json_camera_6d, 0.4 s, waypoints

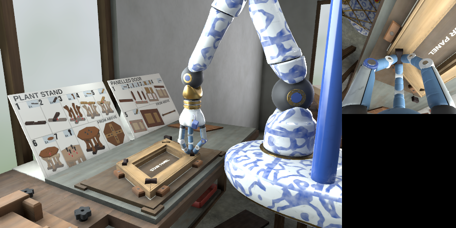R 72 124 973, 1 97 23, -88 -10 46, 9, tips 0 -12 146, 11 6 146, -11 7 146. Base. Camera 1209, -1 -97 -23
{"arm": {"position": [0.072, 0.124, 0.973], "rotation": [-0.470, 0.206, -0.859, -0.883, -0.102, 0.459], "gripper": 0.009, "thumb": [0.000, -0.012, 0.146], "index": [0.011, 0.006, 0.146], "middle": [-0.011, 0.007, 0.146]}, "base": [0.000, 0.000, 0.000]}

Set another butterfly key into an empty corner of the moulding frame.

{"arm": {"position": [0.072, 0.124, 0.972], "rotation": [-0.470, 0.207, -0.858, -0.883, -0.111, 0.456], "gripper": 0.012, "thumb": [0.000, -0.014, 0.146], "index": [0.012, 0.006, 0.146], "middle": [-0.013, 0.008, 0.146]}, "base": [0.000, 0.000, 0.000]}
